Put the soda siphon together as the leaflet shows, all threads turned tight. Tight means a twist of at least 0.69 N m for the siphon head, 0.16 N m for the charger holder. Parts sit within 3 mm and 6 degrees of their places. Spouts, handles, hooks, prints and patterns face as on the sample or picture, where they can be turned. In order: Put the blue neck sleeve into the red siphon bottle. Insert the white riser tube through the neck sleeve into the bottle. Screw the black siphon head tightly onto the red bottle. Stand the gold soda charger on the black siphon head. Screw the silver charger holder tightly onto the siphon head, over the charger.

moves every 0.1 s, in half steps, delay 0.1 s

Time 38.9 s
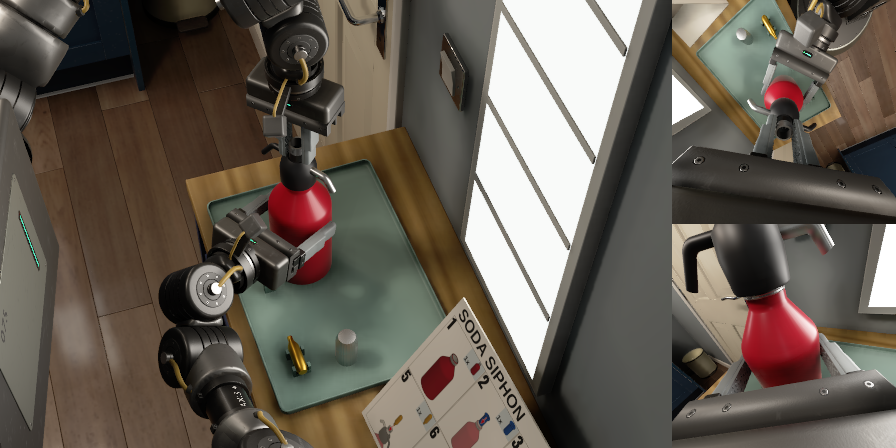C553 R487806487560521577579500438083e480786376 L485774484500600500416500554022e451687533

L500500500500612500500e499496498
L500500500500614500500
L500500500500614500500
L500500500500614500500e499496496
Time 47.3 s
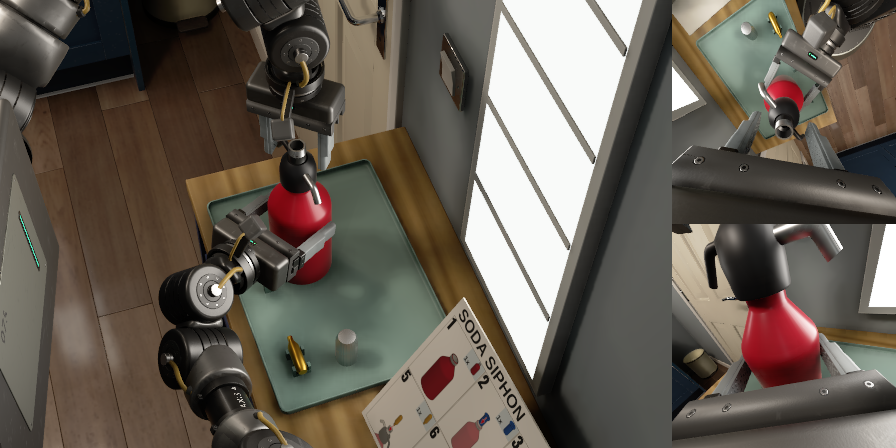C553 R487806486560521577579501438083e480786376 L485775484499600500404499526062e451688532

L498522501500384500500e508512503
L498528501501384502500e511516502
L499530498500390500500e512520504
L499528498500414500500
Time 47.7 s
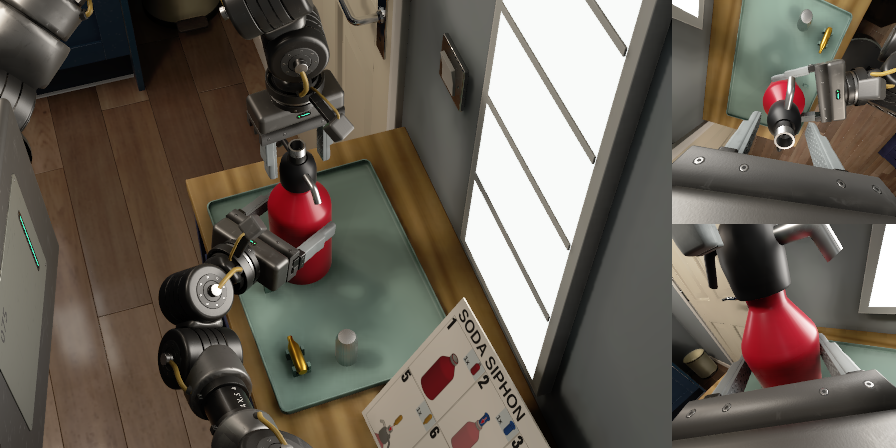C553 R487806486560521577579501438083e480786376 L485780484499600500415499448062e453690533

L500522500500444500500
L500512500500472500500
L500506500500494500481
L499502498500514500500
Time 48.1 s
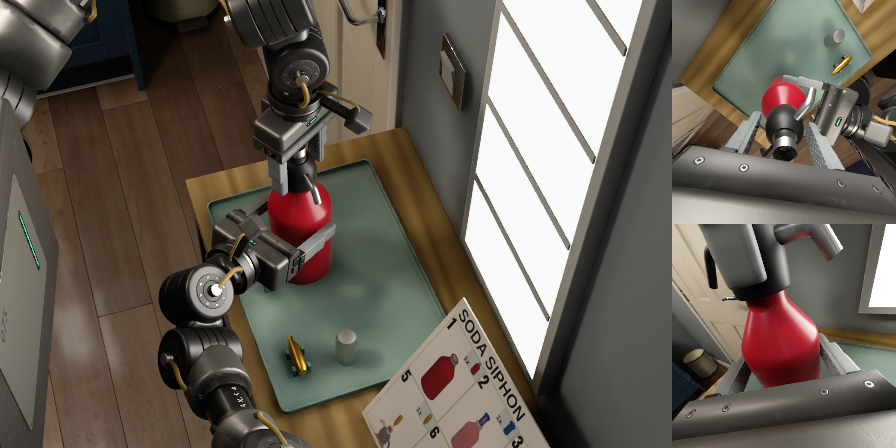C553 R487806486560521577579501438083e480786376 L485784484499600500438499422062e455694534

L499500498500534500500
L500500500500566500500
L500500500500596500500e497494499
L500500500499610498500
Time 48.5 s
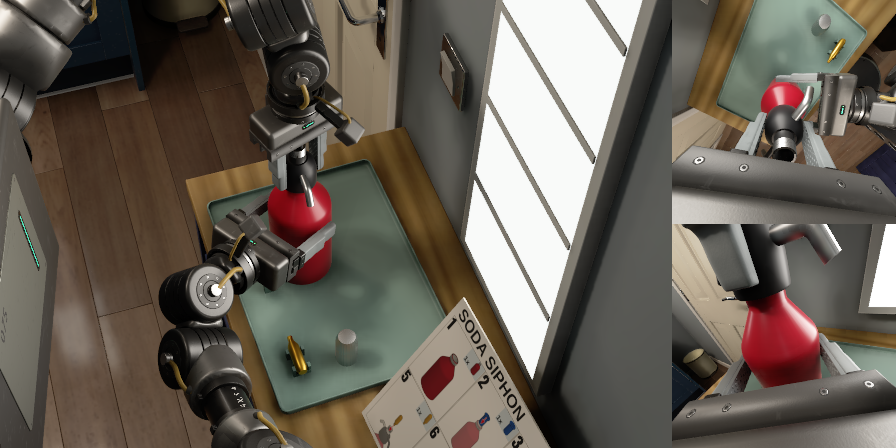C553 R487806486560521577579501438083e480786376 L485784484499600500416499446048e456694533

L500500500499616498494
L500500500498616501500e497494499
L500500500498614501500
L499500498500614500500
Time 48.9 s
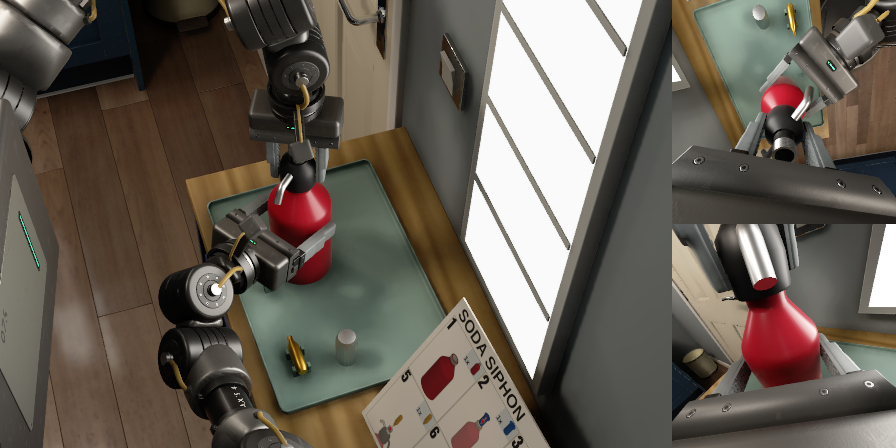C553 R487806487560521577579501438083e480786376 L485784484499600500403499522048e455693533

L499500498500616500500
L500500500498616501500e498496501
L500498500498616501500
L497500499498620501500
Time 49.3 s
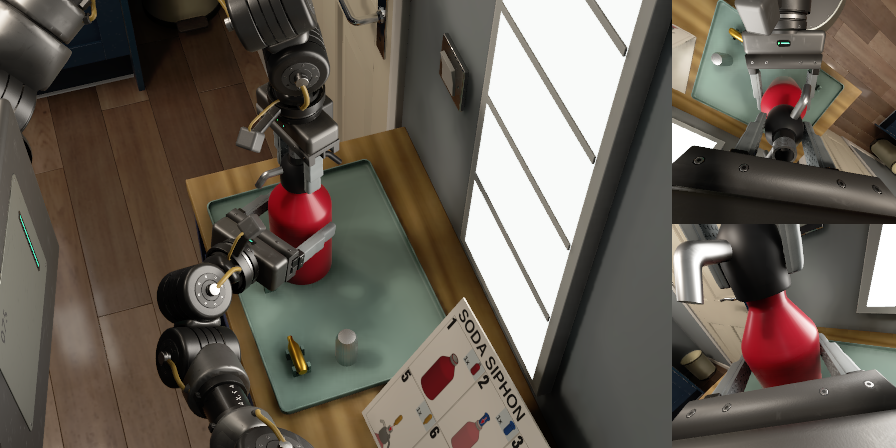C553 R487806486561521576578500437083e480786377 L485785484500600500446500584048e455693533

L497500499500618500500
L498500501500596500500e500494494
L500500500500562500500
L498500501500536500500
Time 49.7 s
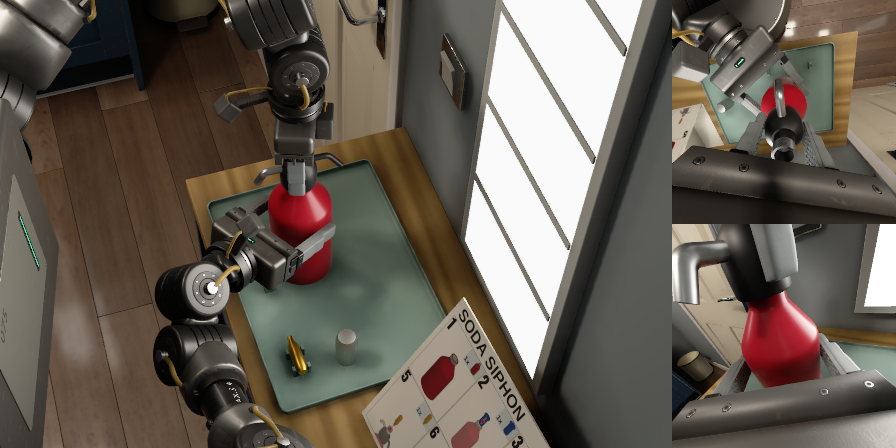C553 R487806486563521575577500436083e479786378 L485784484499600500509500600049e455692533

L500500500500518500500
hold
hold
hold
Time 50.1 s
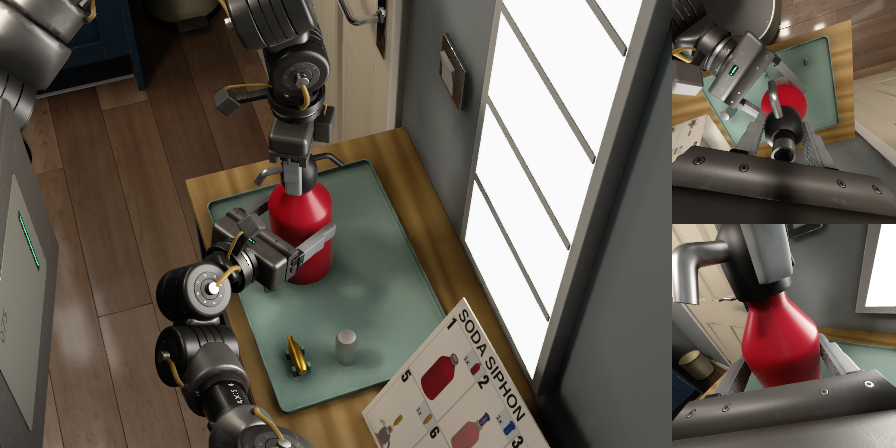C553 R487806486562521576577500436083e479786378 L485785484499600500518500598048e455692532

L500500500500512500490
L500500500500518500500
L498500501500520500500
L498500501500520500500
L498500501500516500500
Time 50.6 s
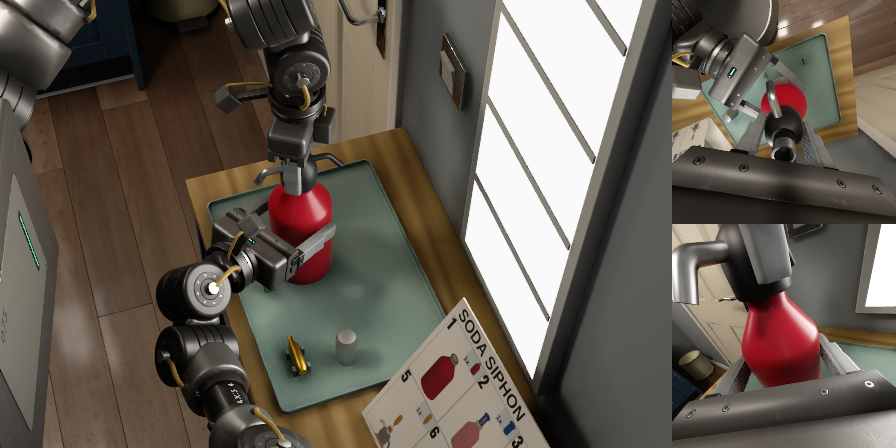C553 R487806486562521575577500436083e479786378 L485785484499600500524500597048e455692532

L500500500500512500500
hold
hold
L500500500500508500513
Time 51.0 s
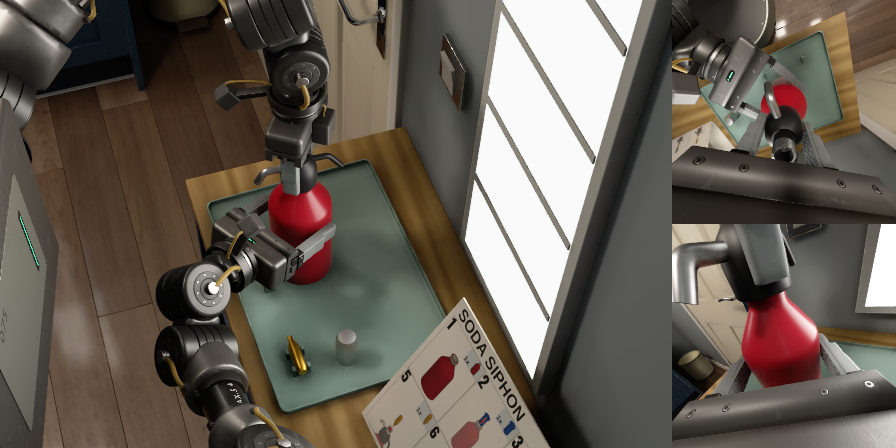C553 R487806486562521575577500436083e479786378 L485785484499600500528500596047e455692532

hold
hold
hold
L499496498
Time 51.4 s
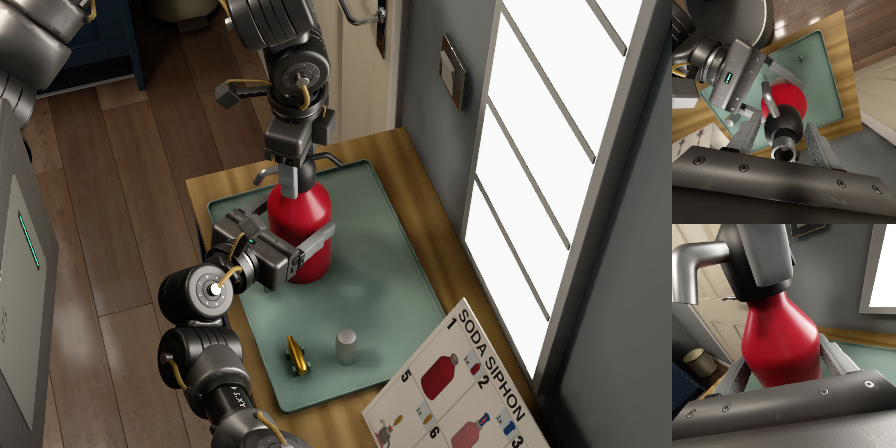C553 R487806487560521577579501439083e480786376 L485785484499600500531500595060e455692532

L503488497
L507474495502504499500
L515450490505512502500
L523430481508520503500
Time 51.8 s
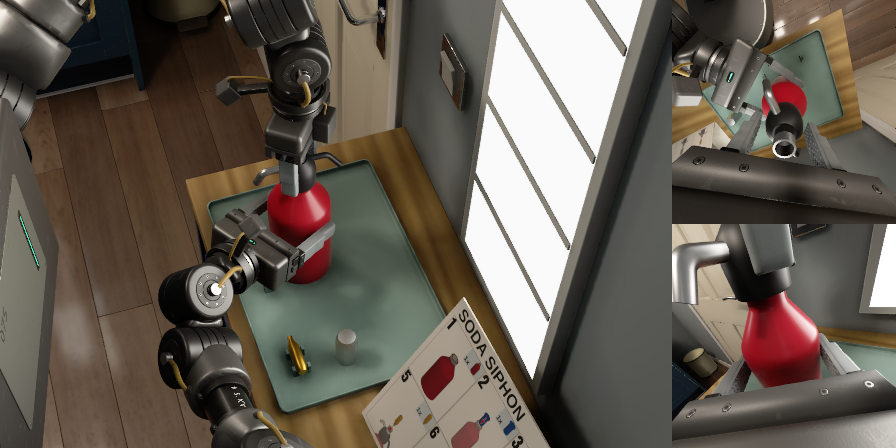C553 R487806487560521577579500439083e480786376 L486782484499600500532500595060e455690532

L530420465511526507500
L530426450514532508469e519436405
L526458432516536509500
L519494420517538511500
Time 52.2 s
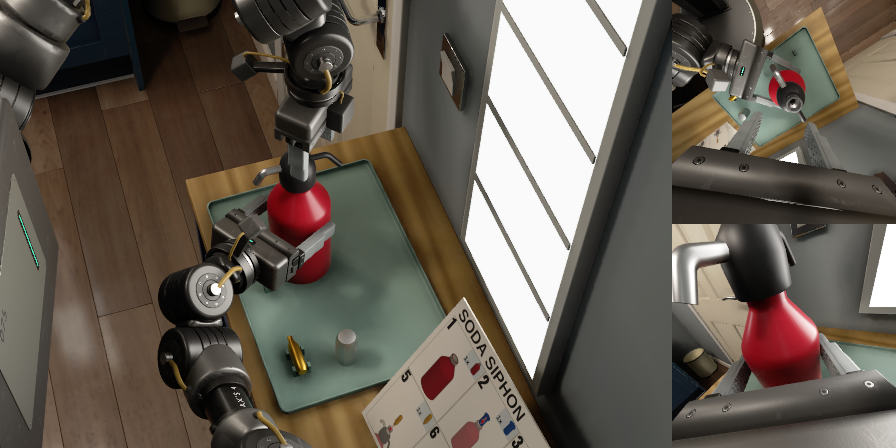C553 R487806487560521577579500439083e480786376 L491768478496600508548495588060e457680519

L509538415516538513500
L501566418513538512500
L493586426513536512500
L489592431514536514500
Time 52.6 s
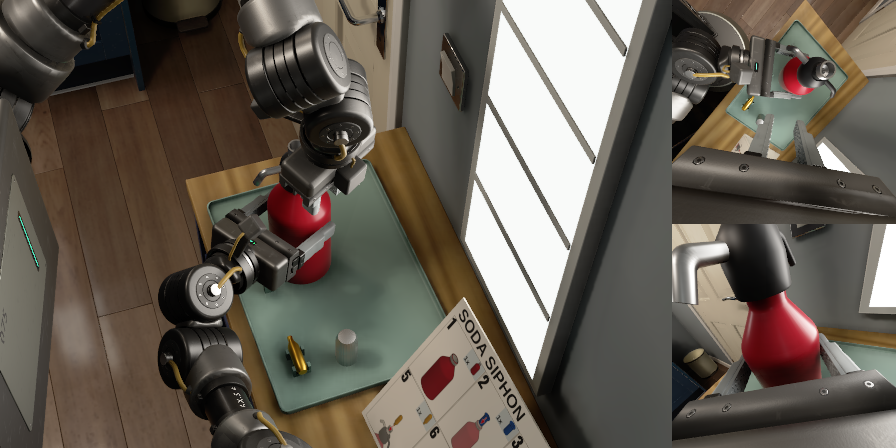C553 R487806487560521577579501439083e480786376 L493773462492598520570491571029e468679496

L485600437513536517500
L484600442513536517500e546566395
L483604451510534515500e539574400
L480604458509528514500e532580409
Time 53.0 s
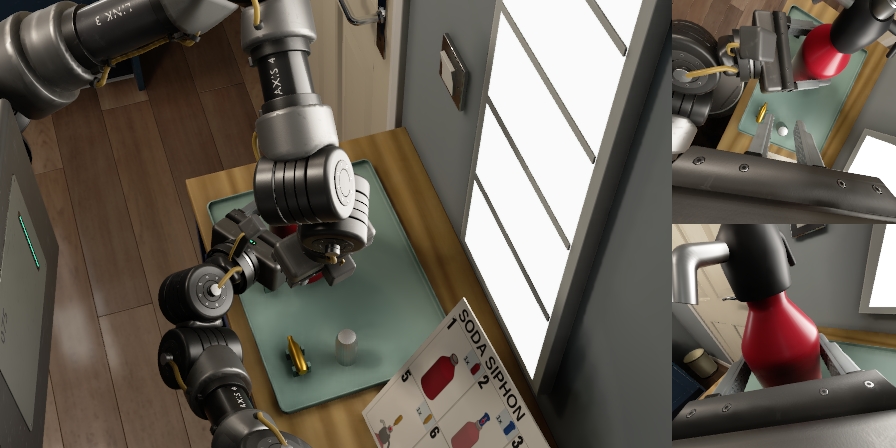C553 R487806487560521577579501439083e480786376 L490792449488594532586494550029e480692474

L479602472507520512500e526580434
L479596484505514509500
L483576494501508504500
L487552499
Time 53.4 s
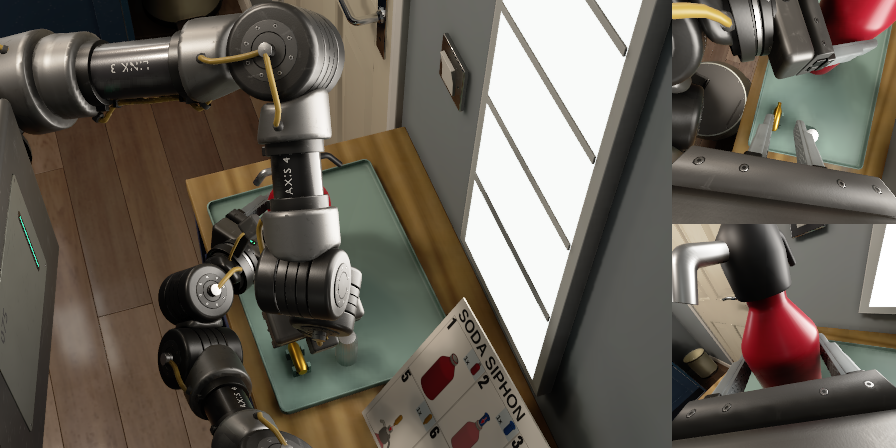C553 R487806486560521577579501439083e480786376 L486813442485590540593500536029e485708459

L493526503
L496512501
hold
hold
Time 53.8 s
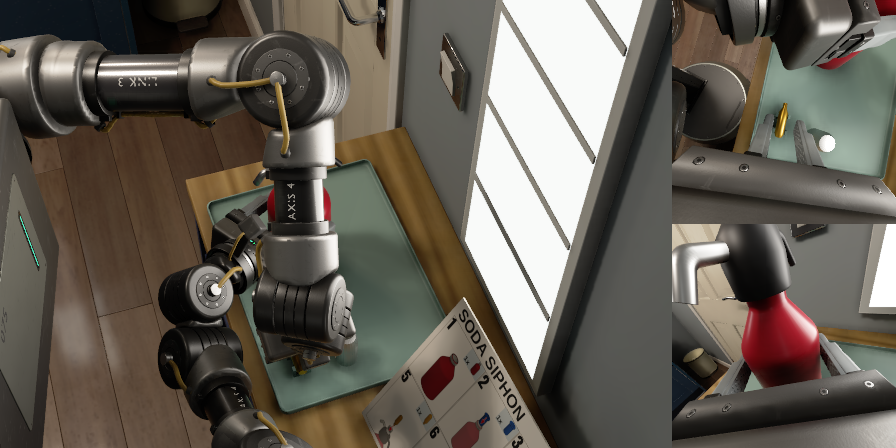C553 R487806487560521577579500439083e480786376 L484820443485591540594500534029e487714458

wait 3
L500504500
L500510500
L500520500
L502528499
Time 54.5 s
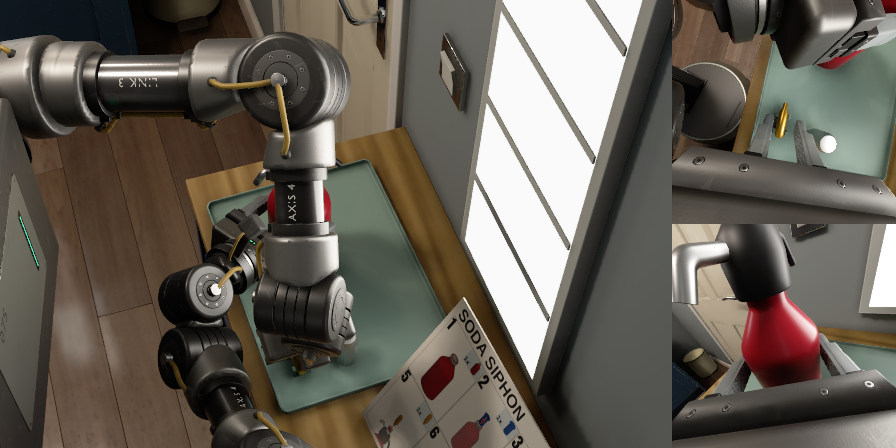C553 R487806487560521577579500439083e480786376 L484821443485591540594500535029e487714458

L502532499
L500532500e506534498
L499524498500502500500e506532504
L499516498e505526509
